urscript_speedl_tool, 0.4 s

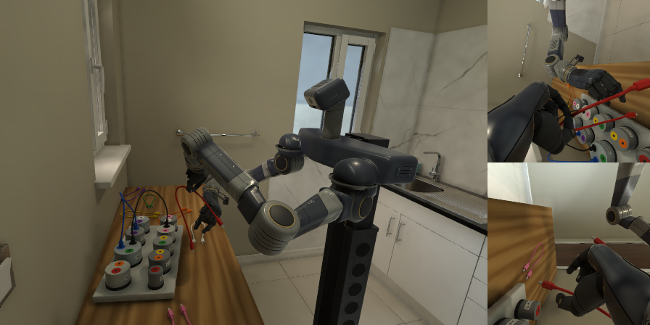R -124 489 884, -48 65 -59, 64 -20 -74, 24, tips 15 20 124, 15 74 125, 6 44 74, -10 41 66, -21 39 60. L -153 335 846, -43 89 15, -34 0 -94, 0, tips 17 -43 107, 18 -56 109, 6 -45 63, -10 -43 56, -22 -42 51. Base. Camera 1504, 2 26 97, 100 -6 0

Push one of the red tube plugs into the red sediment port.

speedl(in_tool([-0.024, 0.002, 0.092, 0.01, -0.05, 0.01]), a=5) # right
rq_move(191) # right
set_thumb([0.000, 0.000, 0.000]) # right
set_index([0.000, 0.000, 0.000]) # right
set_middle([0.000, 0.000, 0.000]) # right
set_ring([0.000, 0.000, 0.000]) # right
set_little([0.000, 0.000, 0.000]) # right
speedl(in_tool([0.000, 0.000, 0.000, 0.00, 0.00, 0.00]), a=5) # left
rq_move(255) # left
set_thumb([0.000, 0.000, 0.000]) # left
set_index([0.000, 0.000, 0.000]) # left
set_middle([0.000, 0.000, 0.000]) # left
set_ring([0.000, 0.000, 0.000]) # left
set_little([0.000, 0.000, 0.000]) # left
set_base([0.000, 0.000, 0.000])
